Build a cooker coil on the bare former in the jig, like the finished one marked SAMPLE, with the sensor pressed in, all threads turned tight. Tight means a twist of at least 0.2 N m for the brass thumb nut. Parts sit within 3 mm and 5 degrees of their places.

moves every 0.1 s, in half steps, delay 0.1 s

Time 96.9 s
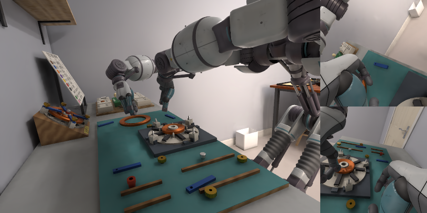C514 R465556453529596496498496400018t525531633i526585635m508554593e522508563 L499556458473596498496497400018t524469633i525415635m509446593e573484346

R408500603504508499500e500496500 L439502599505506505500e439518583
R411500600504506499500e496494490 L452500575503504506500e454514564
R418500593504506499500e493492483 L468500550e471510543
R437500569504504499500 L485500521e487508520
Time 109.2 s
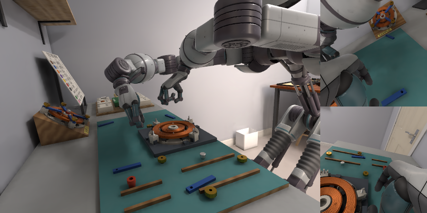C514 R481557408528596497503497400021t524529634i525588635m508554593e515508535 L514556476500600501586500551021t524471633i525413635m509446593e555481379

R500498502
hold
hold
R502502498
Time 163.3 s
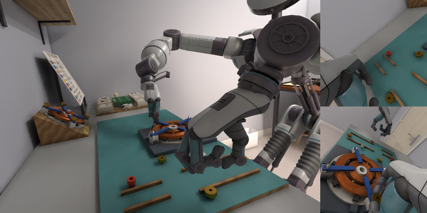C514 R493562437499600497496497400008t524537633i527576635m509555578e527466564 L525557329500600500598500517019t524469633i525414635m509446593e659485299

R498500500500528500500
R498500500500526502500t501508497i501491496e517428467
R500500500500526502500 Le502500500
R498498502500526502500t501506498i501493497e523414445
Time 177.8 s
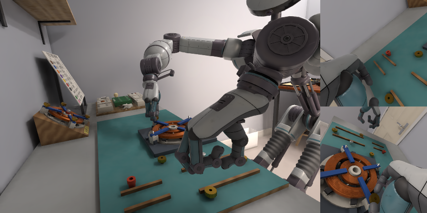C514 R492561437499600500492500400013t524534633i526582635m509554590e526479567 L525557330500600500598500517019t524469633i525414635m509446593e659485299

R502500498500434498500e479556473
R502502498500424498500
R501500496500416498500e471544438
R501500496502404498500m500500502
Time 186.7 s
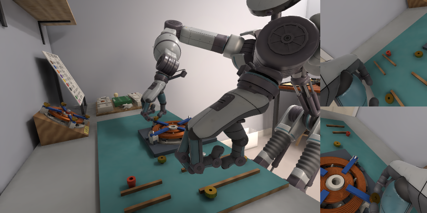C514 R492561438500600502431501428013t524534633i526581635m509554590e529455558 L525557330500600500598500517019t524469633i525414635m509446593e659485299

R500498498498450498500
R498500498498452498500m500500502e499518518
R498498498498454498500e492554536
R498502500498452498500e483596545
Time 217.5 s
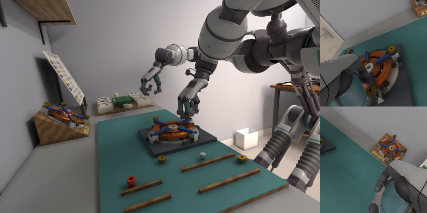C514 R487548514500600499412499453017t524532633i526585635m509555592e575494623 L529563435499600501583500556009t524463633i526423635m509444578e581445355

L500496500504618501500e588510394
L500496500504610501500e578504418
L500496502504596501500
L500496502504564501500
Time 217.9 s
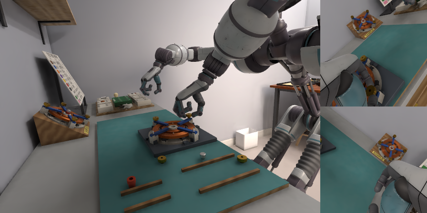C514 R487548514500600499412499453017t524532633i526585635m509555592e575494623 L529563435501600501598500478009t524463633i526423635m509444578e595445339

L500496500504534501500
L500496500502522500500
L500496502502518500500e505474515
L500498502502518500500i502510496
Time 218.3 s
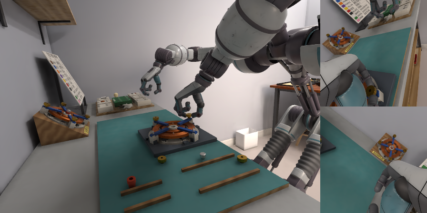C514 R487548514500600499412499453017t524532633i526585635m509555592e575494623 L528563435501600502588500453009t524463633i526423636m509444578e598442339

L500496502500518500500
L500498500500518498500
L500498502500518498500
L500496502500520500500
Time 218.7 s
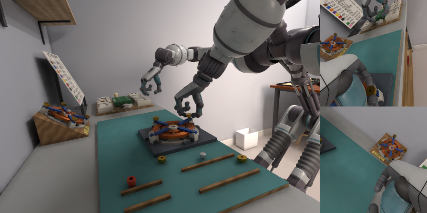C514 R487548514500600499412499453017t524532633i526585635m509555592e575494623 L528563436502600502581500442009t524463633i527423636m509444578e597436344

L502498500500520500500e498462537
L502498500500518500500e497462543
L504498501500518498500e494460550
L500498502500518500500e494482525
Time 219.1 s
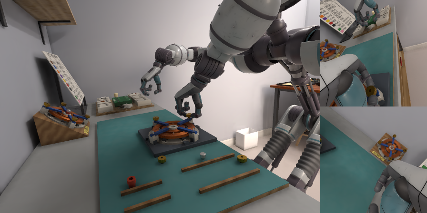C514 R487548514500600499412499453017t524532633i526585635m509555592e575494623 L528563436502600502573500431009t524463633i527423636m509444578e597429352

L498498502500520502500e502550449
L500498500500522500500
L502498498502524498500
L502498500502524498500
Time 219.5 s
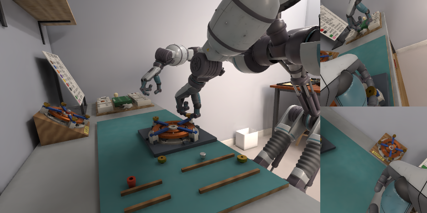C514 R487548514500600499412499453017t524532633i526585635m509555592e575494623 L528563436502600502562500421010t524464634i527424636m509444578e597444338

L502498502500524500500
L502498502500524500500
L500498502500524500500e499562470
L500498500502524500500
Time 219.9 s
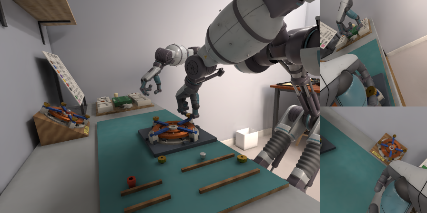C514 R487548514500600499412499453017t524532633i526585635m509555592e575494623 L528563436502600501547500412009t524464633i527424636m509444578e598459329

L500496500502524500500
L500496500500528500500e492550487
L500498502500548500500
L500498502500570498500e462584504
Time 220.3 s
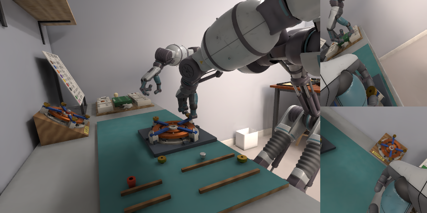C514 R487548514500600499412499453017t524532633i526585635m509555592e575494623 L528562436502600501528500404010t524464634i527424636m509444578e596472326

L500498502500584498500e447576523
L498498502500600498500e429558546
L500498502500614498500e418548566
L500498502500622498500e409532586
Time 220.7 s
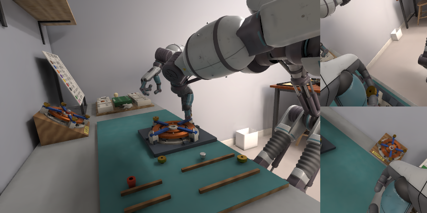C514 R487548514500600499412499453017t524532633i526585635m509555592e575494623 L529563436502600500464501407009t524463633i527423636m509444578e583486333

L500498502498622498500e414512593
L500498502496622499500e419504599
L500498502496622501500e429496597
L500498502496622501500e442490589
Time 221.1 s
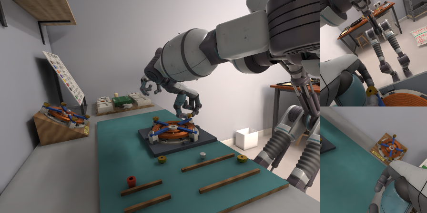C514 R487548514500600499412499453017t524532633i526585635m509555592e575495623 L529563436501600500405501468009t524463633i527423636m509444578e568488351

L500496500496616501500e456468578
Re502496500 L500498500494596501500e470444566
L500498500494568501500e482450548
Re498506500 L498496500494536501500
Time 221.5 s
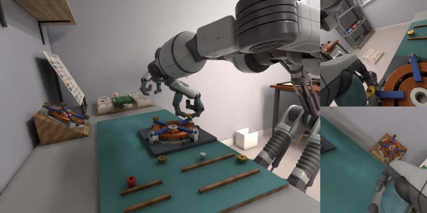C514 R487548514500600499412499453017t524532633i526585635m509555592e575493623 L529563436500600499409500541009t524463633i527423636m509444578e562481363

hold
L498498500
R500498500500500500500 L498498500498500502500
L498498500498498502500t501494497i501507496
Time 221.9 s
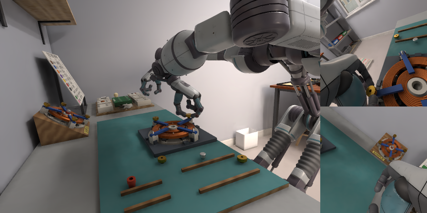C514 R487548514500600499412499453017t524532633i526585635m509555592e575494623 L529563436500600498414501550009t524463633i527423636m509444578e562481364

L498494498502492500500t500498499i500502499
L498490498504480499500t500501500i500499500e510496484
L498490498502458502500e511500480
L500494500500436502500t500501500e515504471
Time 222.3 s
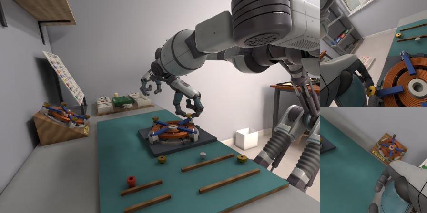C514 R487548514500600499412500453017t524532633i526585635m509555592e575494623 L529562436500600500409500541011t524464633i526421637m509444578e563481362

L500500500500410500500t500501500i500500499e524510451
L498502498500390500500t500504500i499497499e538508435
Re500500498 L498502498502380500500e554506420
L498500498502380500500i500498500e564502412
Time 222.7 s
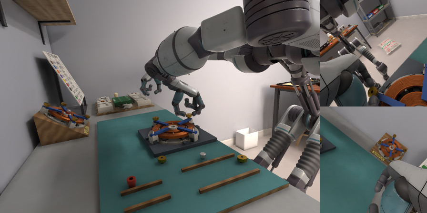C514 R487548514500600499412500453017t524532633i526585635m509555592e575494623 L529561437500600499403500476014t524467633i526420636m509444578e570481350

L499500496502380500500t500499500i500499500m500501506e576494408
L499500496502380502500t500498500m500501507e583478413
L499500496502382502500t500497500m500500507e585466423
L500500498502386502500m500500507e583446438
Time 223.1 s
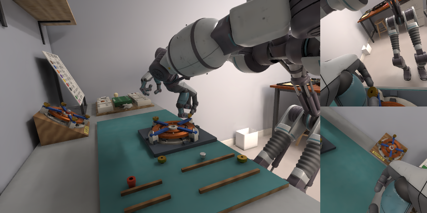C514 R487548514500600499412500453017t524532633i526585635m509555592e575494623 L528561436501600498455498411015t524467633i526418636m509445584e585477334

L500498498505400503500t500499500m500500507
L502500500505416503500m500501506e556418483
L502500500502426502500
L502500498502444502500
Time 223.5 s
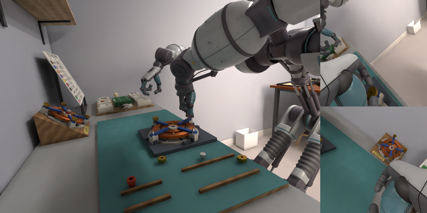C514 R487548514500600499412500453017t524532633i526585635m509555592e575494623 L528561436501600499521499402014t524466634i526418636m509446592e596459331

L502500500500466502500
L502502500500480502500
L500502498500486502500
L502502498500486500500
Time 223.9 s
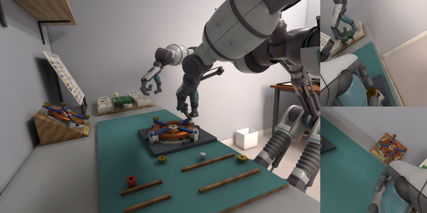C514 R487548514500600499412500453017t524532633i526585635m509555592e575494623 L528561436501600500544500410013t524466634i526418636m509446593e598449335

L500500500498484500500
L500498500498484500500
L500498500500486502500e501456532
L500500500500486502500e499460533
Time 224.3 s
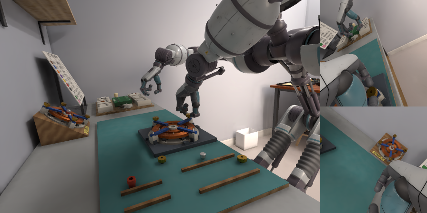C514 R487548514500600499412500453017t524532633i526585635m509555592e575494623 L528561436501600500554500416013t524466633i526418636m509446593e598439342

L500502498500484500500
L500502498500484500500e496440561
L500500500498484500500e498444559
L500498500498484500500e499454553
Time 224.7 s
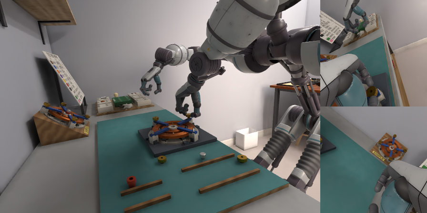C514 R487548514500600499412500453017t524532633i526585635m509555592e575494623 L528561436500600501563500422013t524466633i526418636m509446593e597429352

L504500501500486498500e500488514
L505502503500488498500e504542451
L500500498500480500500e511584405
L497500492500464502500
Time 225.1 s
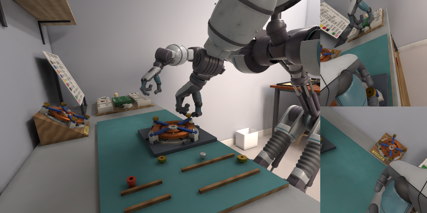C514 R487548515500600499412499453017t524532633i526585635m509555592e575494623 L529561437501600500570499429013t524466633i526418636m509446593e598434345

L499498494500450502500
L500498500498446502500
L499498504498444500500e484540487
L501500504498428500500e466524514
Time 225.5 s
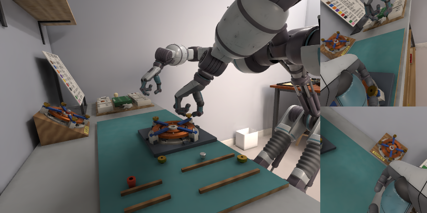C514 R487548514500600499412500453017t524532633i526585635m509555592e575494623 L529561435501600500590500457013t524466633i526418636m509446593e597449335

L502502502498410500500e446512541
L502502500498396500500e429498571
L502500502496388501500e416488595
L503500504496388501500
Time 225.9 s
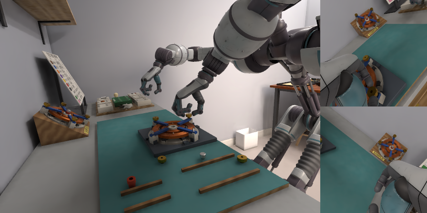C514 R487548514500600499412500453017t524532633i526585635m509555592e575494623 L528561435501600502598499522014t524466633i526418636m509446593e585450347

L505502503496394499500
L504502501495396497500
L504502501495390497500e435524586
L503502504495396497500
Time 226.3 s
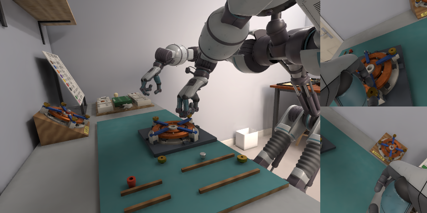C514 R487548514500600499412500453017t524532633i526585635m509555592e575494623 L529561435499600502554499584014t524466633i526418636m509446593e572454362

L503502506495428497500
L502502502495460495500
L502502500497476496500e489498522
L502500502500478498500e494484527
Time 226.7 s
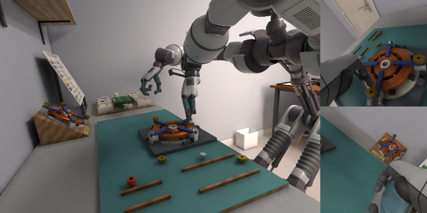C514 R487548514500600499412500453017t524532633i526585635m509555592e575494623 L529561436500600500510500600013t524466633i526418636m509446593e567457369

R500500500 L500500502500478498500
L500500502500478498500
L500500500500478498500
L502502502500480498500e503458540
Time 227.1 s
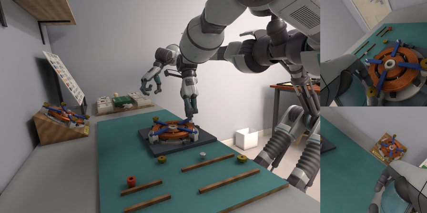C514 R487548514500600499412500453017t524532633i526585635m509555592e575494623 L529561436500600500494500600013t524466633i526418636m509446593e566456372

L502502502500480500500e516400585
L500496502498478500500e523388600
L500494500498468500500e527398611
L500498498500454500500e531404635
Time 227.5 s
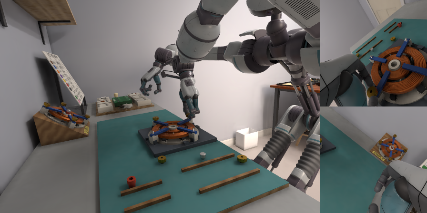C514 R487548514500600499412500453017t524532633i526585635m509555592e575494623 L530561436500600500478500598013t524466633i526418636m509446593e570436391

L496498499500458500500e526428617
L496496501500478500500
Le505492515
hold
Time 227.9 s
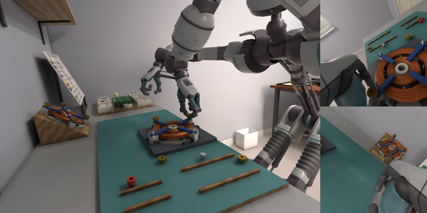C514 R487548515500600499412500453017t524532633i526585635m509555592e575494623 L529561437500600500456500590013t524466633i526418636m509446593e573427406

hold
Lt500497500i500504500
L500500500500502500500t501500500i500506500
L500500500500506500500i501506500e497506484
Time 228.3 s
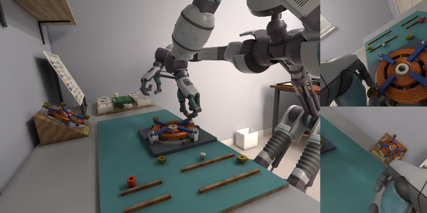C514 R487548514500600499412499453017t524532633i526585635m509555592e575494623 L529561436500600500457500590012t524465634i526420636m509446593e573427406

L500500498500514500500i500501499e495510472
L502502498502534498500t500497498i501504497m500500499e491522447
L500502500500556498500t500493497i501507496m500500496e489538419
L500502500500580500500t500490496i501509496e488564378
